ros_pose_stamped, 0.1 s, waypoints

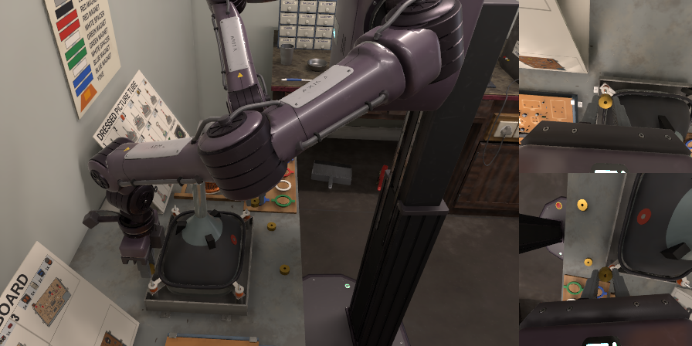R 298 -10 133, 0 0 -100, 98 22 0, 24. L 533 209 137, 0 0 -100, -7 -100 0, 24. Base. Camera 322 775 834, -3 -79 -61, -100 3 2
right_pose: {position: {x: 0.2985, y: -0.0104, z: 0.1328}, orientation: {x: 0.624, y: 0.781, z: 0.000, w: 0.003}}
right_gripper: {position: 0.0238}
left_pose: {position: {x: 0.5332, y: 0.2089, z: 0.1366}, orientation: {x: 0.999, y: -0.036, z: -0.001, w: 0.001}}
left_gripper: {position: 0.0238}
base: {forward: 0.0000, left: 0.0000, turn_left: 0.000}

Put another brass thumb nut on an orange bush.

right_pose: {position: {x: 0.3149, y: -0.0216, z: 0.1405}, orientation: {x: 0.553, y: 0.833, z: 0.000, w: 0.002}}
right_gripper: {position: 0.0139}
left_pose: {position: {x: 0.5326, y: 0.2084, z: 0.1369}, orientation: {x: 0.999, y: -0.036, z: -0.003, w: 0.004}}
left_gripper: {position: 0.0139}
base: {forward: 0.0000, left: -0.0005, turn_left: 0.000}
